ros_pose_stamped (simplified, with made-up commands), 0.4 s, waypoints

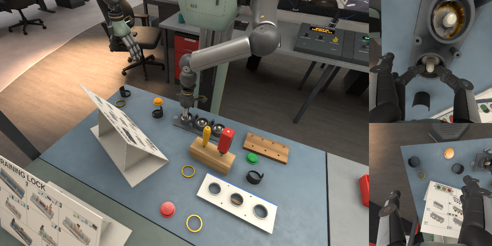R 442 -276 317, 0 0 -100, 0 100 0, 126, tips 0 -75 145, 23 74 147, 0 74 147, -23 74 147. L 446 63 52, -1 -2 -100, 97 26 -1, 20, tips 0 19 144, 23 -80 145, 0 -19 146, -23 -79 144. Base. Camera 1103 356 759, -62 -28 -73, -44 90 2
right_pose: {position: {x: 0.4422, y: -0.2758, z: 0.3171}, orientation: {x: 0.000, y: -1.000, z: -0.001, w: 0.001}}
right_gripper: {position: 0.1261}
right_thumb: {thumb_x: 0.0000, thumb_y: -0.0753, thumb_z: 0.1451}
right_index: {index_x: 0.0230, index_y: 0.0737, index_z: 0.1467}
right_middle: {middle_x: 0.0000, middle_y: 0.0737, middle_z: 0.1467}
right_ring: {ring_x: -0.0230, ring_y: 0.0737, ring_z: 0.1467}
left_pose: {position: {x: 0.4463, y: 0.0634, z: 0.0521}, orientation: {x: 0.609, y: 0.793, z: -0.010, w: 0.002}}
left_gripper: {position: 0.0199}
left_thumb: {thumb_x: 0.0000, thumb_y: 0.0189, thumb_z: 0.1441}
left_index: {index_x: 0.0230, index_y: -0.0798, index_z: 0.1447}
left_middle: {middle_x: 0.0000, middle_y: -0.0187, middle_z: 0.1459}
left_ring: {ring_x: -0.0230, ring_y: -0.0789, ring_z: 0.1444}
base: {forward: 0.0000, left: 0.0000, turn_left: 0.000}

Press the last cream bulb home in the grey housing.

right_pose: {position: {x: 0.4421, y: -0.2758, z: 0.3173}, orientation: {x: 0.000, y: -1.000, z: 0.000, w: 0.001}}
right_index: {index_x: 0.0230, index_y: 0.0736, index_z: 0.1468}
left_pose: {position: {x: 0.4427, y: 0.0616, z: 0.0721}, orientation: {x: 0.609, y: 0.793, z: -0.005, w: 0.003}}
left_gripper: {position: 0.0323}
left_thumb: {thumb_x: 0.0000, thumb_y: 0.0259, thumb_z: 0.1451}
left_index: {index_x: 0.0230, index_y: -0.1010, index_z: 0.1299}
left_middle: {middle_x: 0.0000, middle_y: -0.0237, middle_z: 0.1469}
left_ring: {ring_x: -0.0230, ring_y: -0.0988, ring_z: 0.1320}
base: {forward: -0.0004, left: -0.0002, turn_left: 0.000}
